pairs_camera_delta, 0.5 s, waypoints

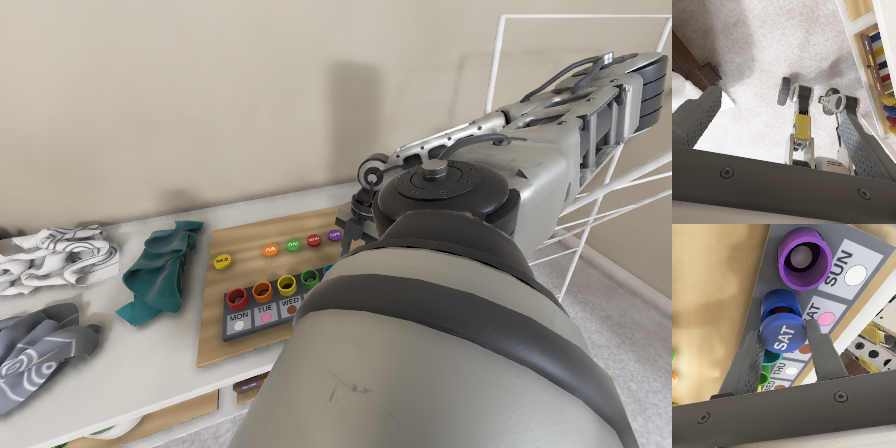R 41 80 522, -16 84 51, 77 43 -46, 40. L -403 271 -19, 0 73 68, 40 -62 67, 110. Base. Head -66 43. Camera 491, 0 -73 -68

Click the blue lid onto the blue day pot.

R: position x=+1 y=+7 z=+8 grip=-12 | L: position x=+0 y=+0 z=+0 | base forward=+0 left=+0 turn_left=+0.0 | head pan=+0.2 tilt=+0.0
